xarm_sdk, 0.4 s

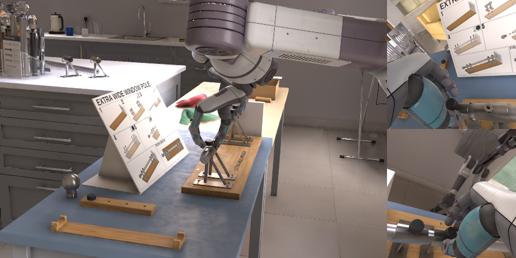R 703 -297 143, -7 4 -100, -98 16 7, 27, tips 22 34 153, 34 81 154, 9 81 155. L 612 132 143, 5 3 -100, -75 -66 -6, 27, tips 21 -34 153, 34 -81 155, 9 -82 154. Base. Camera 93 1378 533, 40 -88 -26, -91 -42 3
right.set_servo_cartesian([702.8, -296.8, 142.6, 175.8, 1.4, -99.2])
right.set_gripper_position(192)
right.move_thumb(21.8, 34.1, 153.2)
right.move_index(33.7, 81.3, 154.2)
right.move_middle(9.2, 81.4, 154.5)
left.set_servo_cartesian([611.8, 131.8, 143.4, -176.7, -1.0, -48.5])
left.set_gripper_position(192)
left.move_thumb(21.5, -34.2, 153.0)
left.move_index(33.8, -81.3, 154.7)
left.move_middle(9.4, -81.5, 154.3)
base.move(0.0, 0.0, 0.0)

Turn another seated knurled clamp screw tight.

right.set_servo_cartesian([703.5, -297.0, 144.5, 175.7, 0.3, -69.7])
right.set_gripper_position(114)
right.move_thumb(21.8, 39.1, 153.2)
right.move_index(33.8, 76.2, 154.2)
right.move_middle(9.2, 74.1, 154.6)
left.set_servo_cartesian([611.4, 131.3, 145.0, -176.3, 0.1, -18.7])
left.set_gripper_position(108)
left.move_thumb(21.5, -39.2, 153.0)
left.move_index(33.8, -74.0, 154.7)
left.move_middle(9.4, -74.7, 154.3)
base.move(0.0, 0.1, 0.0)
